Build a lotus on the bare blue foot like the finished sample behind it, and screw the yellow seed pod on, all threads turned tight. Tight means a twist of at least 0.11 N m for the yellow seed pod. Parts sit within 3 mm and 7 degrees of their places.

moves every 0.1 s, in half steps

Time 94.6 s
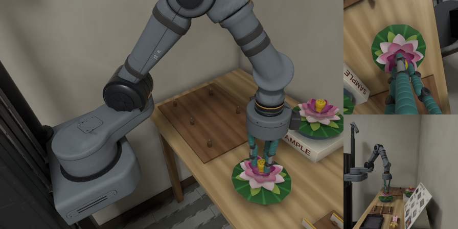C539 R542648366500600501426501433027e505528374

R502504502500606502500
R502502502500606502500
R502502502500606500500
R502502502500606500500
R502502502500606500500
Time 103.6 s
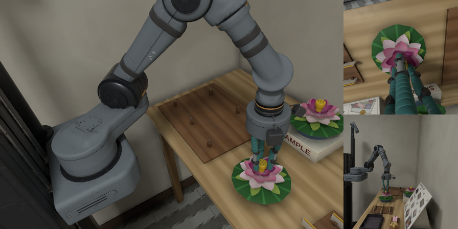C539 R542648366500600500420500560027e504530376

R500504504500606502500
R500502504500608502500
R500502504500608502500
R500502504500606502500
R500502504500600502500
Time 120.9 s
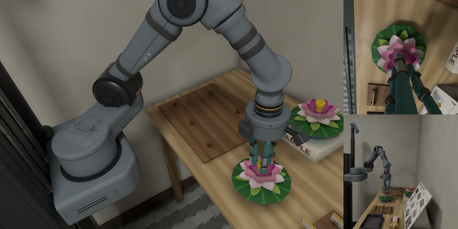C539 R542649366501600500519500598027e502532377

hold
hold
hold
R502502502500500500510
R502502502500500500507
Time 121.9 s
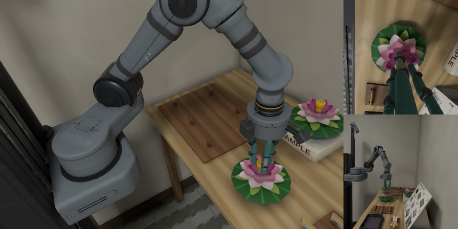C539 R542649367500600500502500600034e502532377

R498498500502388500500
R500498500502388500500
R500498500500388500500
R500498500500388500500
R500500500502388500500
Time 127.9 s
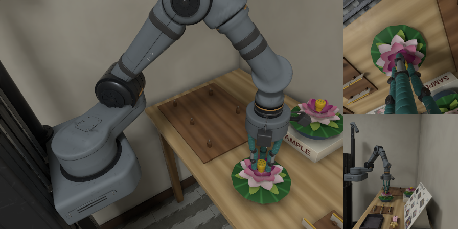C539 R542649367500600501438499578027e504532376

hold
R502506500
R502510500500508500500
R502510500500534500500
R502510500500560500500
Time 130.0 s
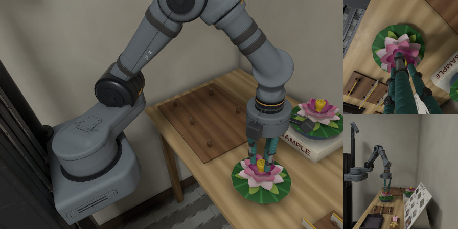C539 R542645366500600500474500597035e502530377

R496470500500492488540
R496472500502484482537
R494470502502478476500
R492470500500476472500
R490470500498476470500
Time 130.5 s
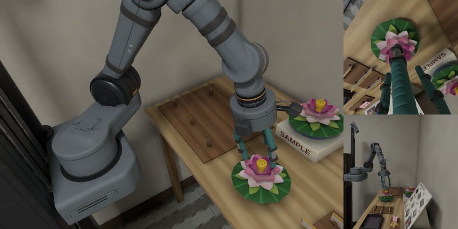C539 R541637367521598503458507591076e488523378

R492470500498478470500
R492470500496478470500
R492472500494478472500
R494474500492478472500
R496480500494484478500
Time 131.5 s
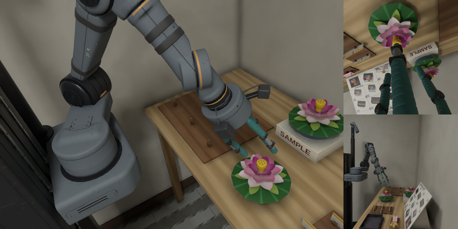C539 R538629366550587506443527578075e464522379

R500500500
hold
hold
hold
hold
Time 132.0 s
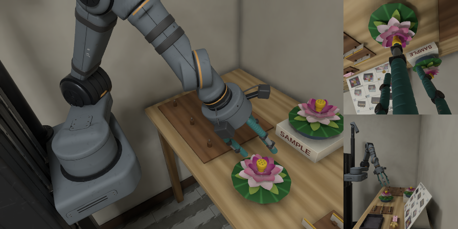C539 R538628366550587506443527578075e464522379

hold
hold
hold
hold
hold
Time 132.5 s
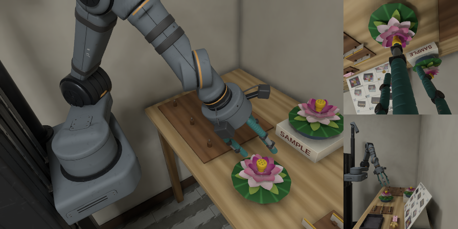C539 R538628366550587506443527578075e464522379

done
